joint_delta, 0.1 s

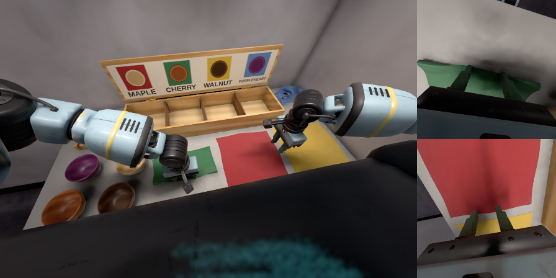R joints 103 71 -102 122 -101 76 -38, 379 -345 75, -1 -1 -100, 100 0 -1, 40. L joints 112 12 -123 113 80 -58 102, 346 39 14, -1 0 -100, 0 100 0, 62. Torso joints 465. Base. Head -12 55. Camera 146 -14 552, 56 -11 -82, -20 -98 0

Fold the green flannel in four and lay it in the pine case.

L498499499499498501501490 B500500500
